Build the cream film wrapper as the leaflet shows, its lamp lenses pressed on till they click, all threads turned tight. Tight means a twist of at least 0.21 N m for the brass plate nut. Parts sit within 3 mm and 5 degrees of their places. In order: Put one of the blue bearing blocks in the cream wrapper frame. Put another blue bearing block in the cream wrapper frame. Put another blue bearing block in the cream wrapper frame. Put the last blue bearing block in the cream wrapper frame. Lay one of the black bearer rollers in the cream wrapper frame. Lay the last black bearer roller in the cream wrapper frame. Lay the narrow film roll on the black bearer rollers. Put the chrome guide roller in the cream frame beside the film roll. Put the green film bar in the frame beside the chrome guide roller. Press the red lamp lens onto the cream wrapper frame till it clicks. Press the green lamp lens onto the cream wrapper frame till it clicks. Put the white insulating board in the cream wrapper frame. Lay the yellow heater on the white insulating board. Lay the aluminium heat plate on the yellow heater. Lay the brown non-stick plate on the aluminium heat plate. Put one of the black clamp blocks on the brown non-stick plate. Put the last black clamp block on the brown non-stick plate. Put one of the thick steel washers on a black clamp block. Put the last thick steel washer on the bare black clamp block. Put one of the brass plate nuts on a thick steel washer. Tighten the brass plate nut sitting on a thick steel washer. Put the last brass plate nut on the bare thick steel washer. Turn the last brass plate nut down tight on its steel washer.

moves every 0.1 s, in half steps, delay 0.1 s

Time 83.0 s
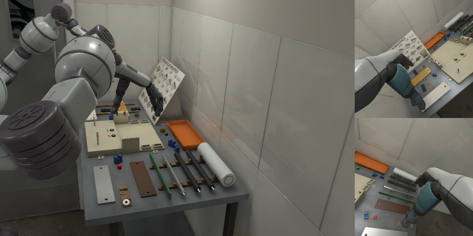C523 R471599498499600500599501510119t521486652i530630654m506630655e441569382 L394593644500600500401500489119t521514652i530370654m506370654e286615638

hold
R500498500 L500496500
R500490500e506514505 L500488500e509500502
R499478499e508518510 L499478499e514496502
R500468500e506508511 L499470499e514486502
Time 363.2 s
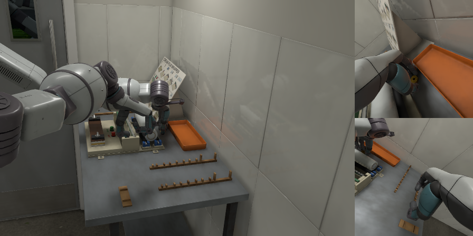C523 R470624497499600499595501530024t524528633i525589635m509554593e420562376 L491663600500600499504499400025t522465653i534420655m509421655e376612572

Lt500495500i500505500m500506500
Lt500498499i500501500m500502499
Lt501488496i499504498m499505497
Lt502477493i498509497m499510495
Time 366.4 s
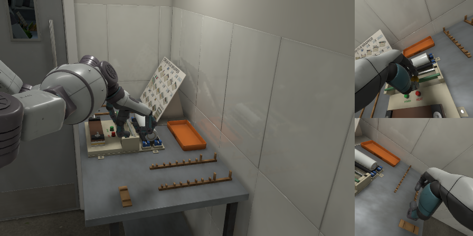C523 R471624497499600499595501530024t524528633i525589635m509554593e419562376 L443636563500600500412500453015t522461653i534424654m509426654e330632599

R500500500 L446504457497538501500
L449502461499536502500e459492531
L452502463499536502500
L457502466497534501500
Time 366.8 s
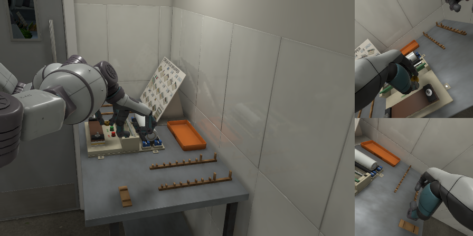C523 R471624497499600499595501530024t524528633i525589635m509554593e419562376 L432636554500600500402500478015t522461653i534424654m509426654e320632604

L463506469497530501500
L472514477497518501500
L480524486
L489520491
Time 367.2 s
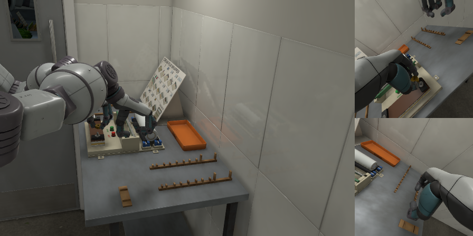C523 R471624497499600499595501530024t524528633i525589635m509554593e419562376 L425638548500600499400500496015t522461653i534424654m509426654e313630608

L498506496
hold
hold
hold
L500502500500502500500
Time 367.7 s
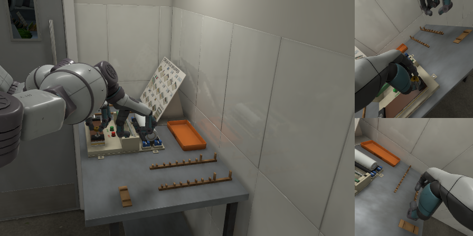C523 R471624497499600499595501530024t524528633i525589635m509554593e419562376 L424639547500600499400500496015t522461653i534424654m509426654e312631608

L501504503
L501506503500502500500
L500508500
L500510500
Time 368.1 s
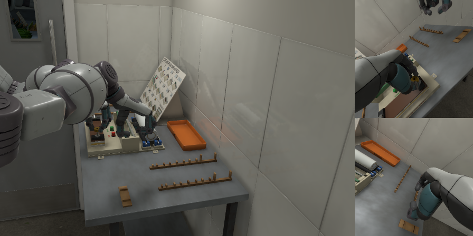C523 R471624497499600499595501530024t524528633i525589635m509554593e419562376 L424640548500600499400500497015t522461653i534424654m509426654e311631608

L500510500
L500508500
L500510500
L500508500
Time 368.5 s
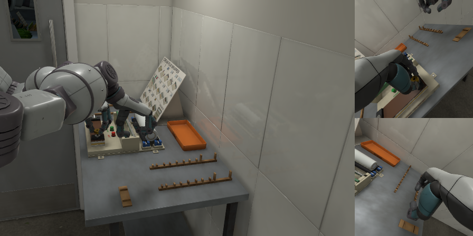C523 R471624497499600499595501530024t524528633i525589635m509554593e419562376 L424642548500600499400500497015t522461653i534424654m509426654e310631608

L500508500
hold
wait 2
Rt500497504i500504506m499500505
Rt500487514i501517516m499502524
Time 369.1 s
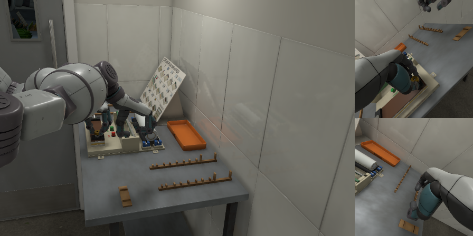C523 R471624497499600499595501530024t524528633i525589635m509554593e419562376 L424644548500600499400500497015t522461653i534424654m509426654e309632608

Rt500475519i505531518m498527550
Rt501468514i505530511m500567553
Rt499473505i507520502m501564534
Rt497485499i505508499m503545510
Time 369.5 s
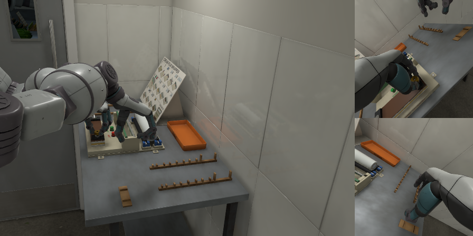C523 R471624497499600499595501530078t524503653i528621655m506581645e419562376 L424644548500600499400500497015t522461653i534424654m509426654e309632608

Rt497493498i504504499m502520500
hold
hold
hold
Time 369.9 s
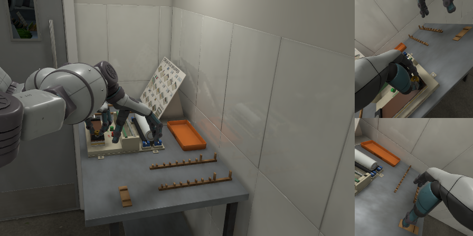C523 R471624497499600499595501530119t521487652i534630654m509629655e419562376 L424644548500600499400500497015t522461653i534424654m509426654e309632608

hold
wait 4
R484504516500486500500t500509502i500494501m500497500 Lt501486496i498507497m499507497
R469506533500470500500t500512502i500490501m500493500 Lt500501500i500501500m500501500
R461508542501464498500t500514501i500489501m500490500 Li500499500m500499500
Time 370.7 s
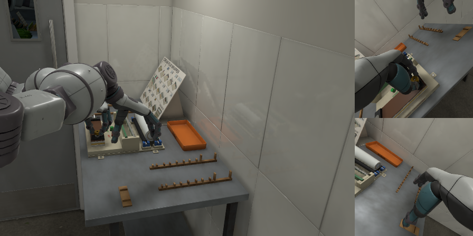C523 R468625499499600499593501537116t521491653i534626655m509628655e419562376 L424644548500600499400500497016t522461653i534424654m509425655e309632608

R463506543501462498500t500512500i500490500m500490500
R461508542500462500500t500510500i500490500m500490500 Lt500500499i500499500m500499500
R461506542500462500500t500510500i500490500m500489500e509494512 L500496500t500501500i500499500m500499500
R461506542502462501500t500510500i500490500m500489500 L500470500t500504500i500495500m500495500
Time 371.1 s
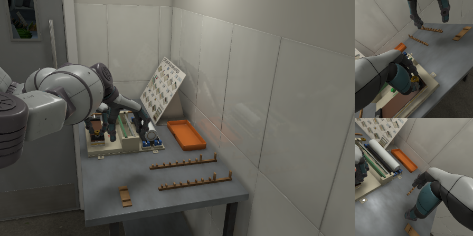C523 R460627509500600498579501562087t521506653i534612655m509615655e420563378 L424644548500600499400500497020t522463653i534422655m509424655e309632608

R461506542502464501500t500511500i500489500m500489500 L501442505t500502500i499497499m500495499
R461508542502464501500t500510500i500489500m500489500 L510446534t500504500i499495500m500493499
R461508542501462503500t500509500i500489500m500489500 L520468565t500506500i500493500m500492500
R463508543499462502500t500508500i500489500m500489500 L525488589t500506500
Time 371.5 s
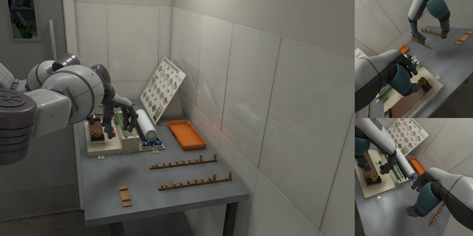C523 R451628518500600499558501581060t521519653i534598655m509601655e423563382 L426634553500600499400500497030t522467653i534417654m509417654e313629610

R462508545500462500500t500508500i500489500m500489500e516492528 L528502599
R460508544502464501500t500508500i500494500m500494500 L527508604i500499500
R462506541502464501500t500503500i500496500m500495500 L528508602
R462508541501462503500t500503500m500496500 L529510600
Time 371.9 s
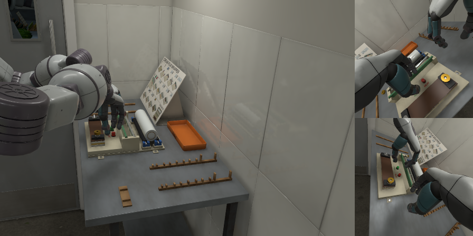C523 R443630527500600499533501594039t521528654i534587655m509589655e426562389 L432634574499600499400499497039t521472653i534412654m509412654e310623619

R464508542501462503500t500502499i500497499m500498499 L529510600
R463508543500464500500t500506499i500497499m500497499 L529510600
R461508542500464500500t500501500i500499500m500499500 L529508600
R463508539499462502500i500501500 L527508601
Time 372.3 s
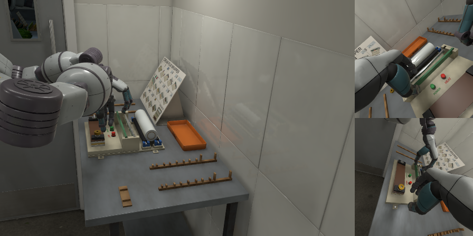C523 R434632537501600499505501600032t521532653i534583654m509586654e430562397 L438637596499600499400499497040t521472653i534412654m509412654e307617625

R468506535501462503500e514498543 L527510601
R473506531502464501500i500501500 L528510599
R475508527500466500500 L529508600
R476516525499478502500 L528510599
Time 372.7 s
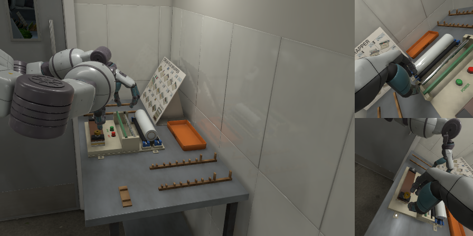C523 R428633544501600500477501597034t521531653i534585654m509585654e433562407 L444639618499600498400499497040t521472653i534412654m509412654e308612630

R479520525 L528510599
R487514514 L528514595
R495504504 L526516587
L517524558503498499500
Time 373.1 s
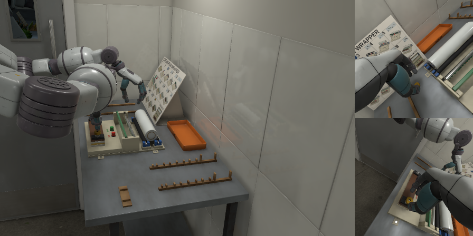C523 R424636548500600499470501596034t521531653i534585654m509585654e433565413 L451642640499600498400499497040t521472653i534412654m509412654e313607632

L506532529
L502522508
L501508503
L500500500
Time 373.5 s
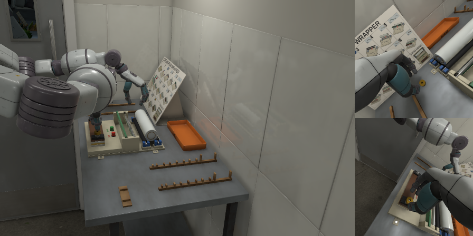C523 R424636548500600499471501596034t521531653i534585654m509585654e433565413 L452647646499600499400499497040t521472653i534412654m509412654e316607632

L499500497500500500500
R500502500 L501500498
R500512500
R500522500
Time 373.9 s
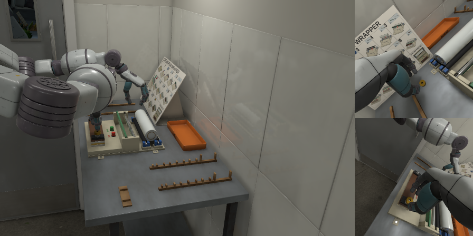C523 R424636548500600499471501596034t521531653i534585654m509585654e433565413 L452647646499600499400499497040t521472653i534412654m509412654e316607632

R501526498
R501524498
R500522500e499506502
R496520502502498501500t500501500i500499500m500499500e501506503
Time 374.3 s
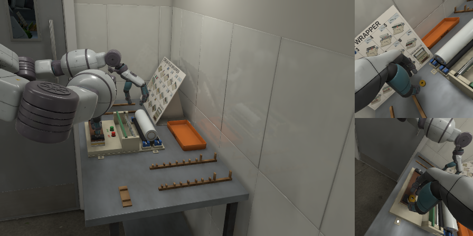C523 R424642548500600499471501596034t521531653i534585654m509585654e433568413 L452647646499600499400499497040t521472653i534412654m509412654e316607632

R477512512e500506512
R456506523500496500500
R462500538501494498500
R480502546500494500500
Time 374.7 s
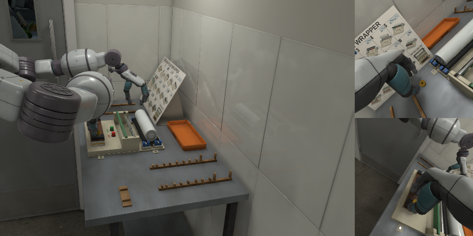C523 R418644551499600500468500595036t522528654i534584654m509585654e433569416 L453646646500600499400499497040t521472653i534412654m509412654e316607632

R508500546500496500500t499505499 L499502502
R532500537500496500500t498505499
R548502514500494500500t495503499
R550502490500494500500t494499500
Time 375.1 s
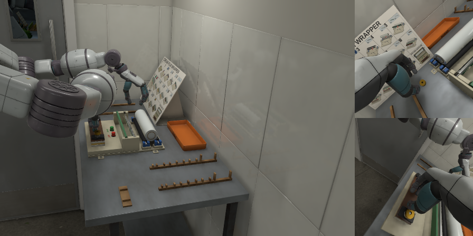C523 R420644560499600499465500594029t525535653i534584654m509585654e434571425 L452646646499600499400499497040t521472653i534412654m509412654e316607632

R536502466501494498500e500494472
R513502450t497494501e497492457
R486502452500496500500t500493501e495496458
R464500467500494500500t503493501e495498469
